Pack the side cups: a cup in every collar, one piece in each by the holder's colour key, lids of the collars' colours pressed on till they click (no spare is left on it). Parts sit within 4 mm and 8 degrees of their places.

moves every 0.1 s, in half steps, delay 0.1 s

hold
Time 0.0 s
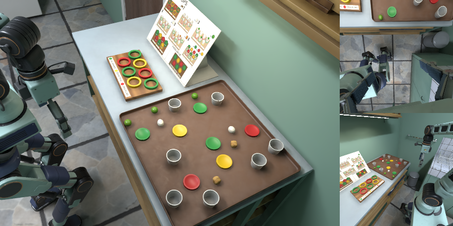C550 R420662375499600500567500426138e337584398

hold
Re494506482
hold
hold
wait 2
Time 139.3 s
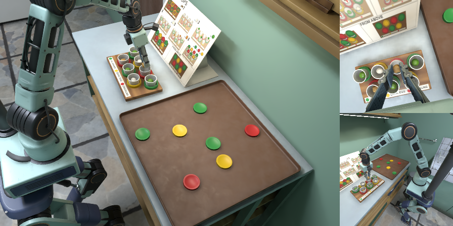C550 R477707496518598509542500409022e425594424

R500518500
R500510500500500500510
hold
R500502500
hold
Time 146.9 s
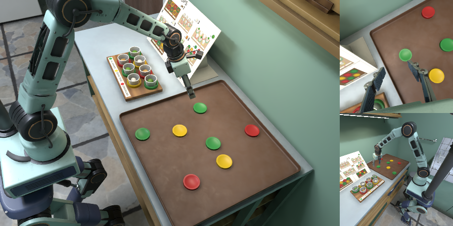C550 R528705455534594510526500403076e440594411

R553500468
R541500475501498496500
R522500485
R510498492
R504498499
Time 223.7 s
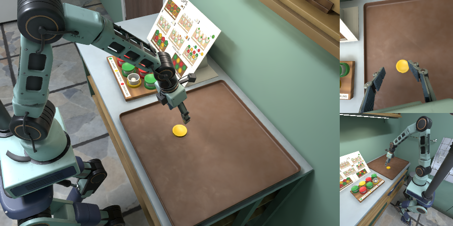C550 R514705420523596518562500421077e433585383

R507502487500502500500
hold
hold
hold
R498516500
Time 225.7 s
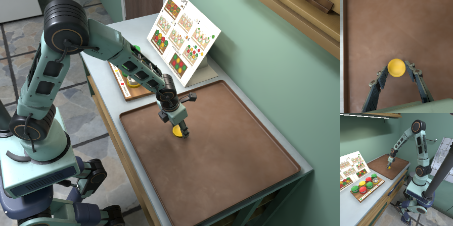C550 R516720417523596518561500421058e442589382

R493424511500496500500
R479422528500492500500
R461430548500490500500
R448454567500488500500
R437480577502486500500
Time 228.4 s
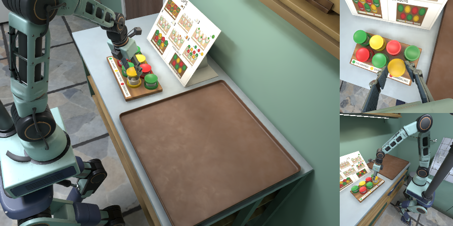C550 R464705480516596524584500446058e424585400

R500526500
R498522500
R500518500
R500516498
R500520498
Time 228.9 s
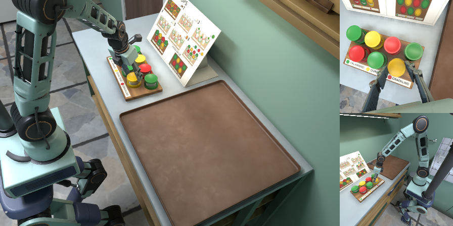C550 R464710480516596525584500446058e426586402

R500528498
R500532498
R500532498
R500530498
R500516498
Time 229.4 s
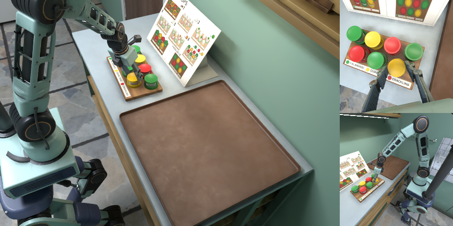C550 R464711480517595526584500446058e426586403

R500498498
R500478498
R500462500
R498470500
hold
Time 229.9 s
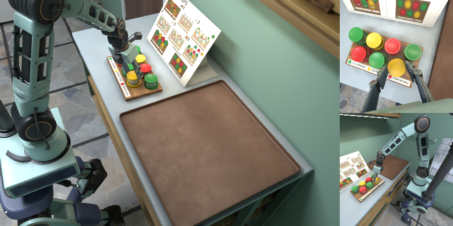C550 R464705480516596525584500446058e424585400

hold
hold
hold
hold
R501514502
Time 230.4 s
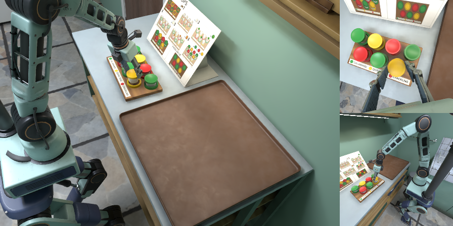C550 R464705480516596524584500446058e424585400

R501528502e524510510
R501528502e523508508
R500518500500500500510e511506507
R500508500500498500509e503502505
R500504498
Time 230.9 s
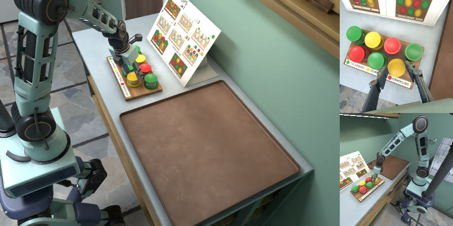C550 R464710480516596524584500446060e428586402

R500502498
hold
hold
R500480500
R498456500500500500540
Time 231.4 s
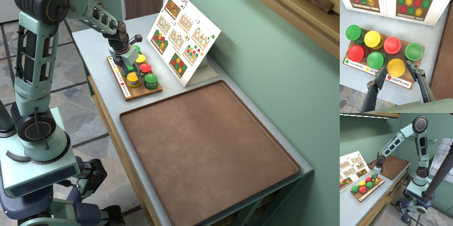C550 R464710480516596524585500447067e427586401

R494434490498502501540
R490424481495502503540
R481420468493500504540
R473424458490500506540
R473434460492500506538
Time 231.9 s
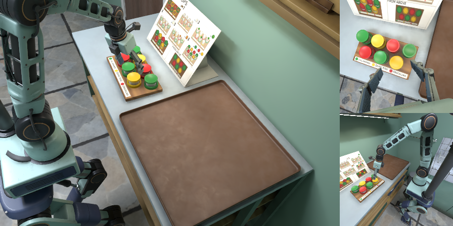C550 R461691474514597521584499446107e413581392

R478450465495500505500
R484466473495500503500
R490480483
R496490493498500501500
hold
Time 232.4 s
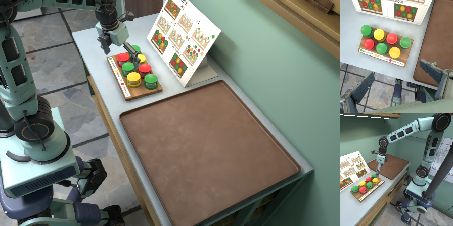C550 R456681467511598517584500446138e404580387

hold
hold
hold
hold
hold
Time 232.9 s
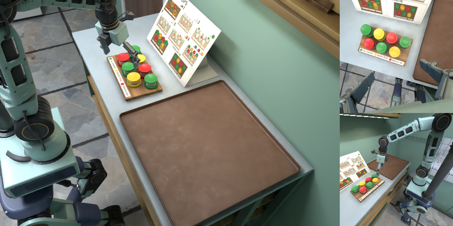C550 R456681467511598516584500446138e404580387

hold
hold
hold
hold
hold
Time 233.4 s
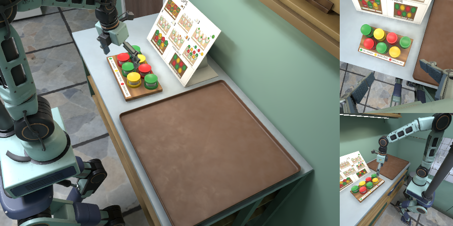C550 R456681467511598516584500446138e404580387

done
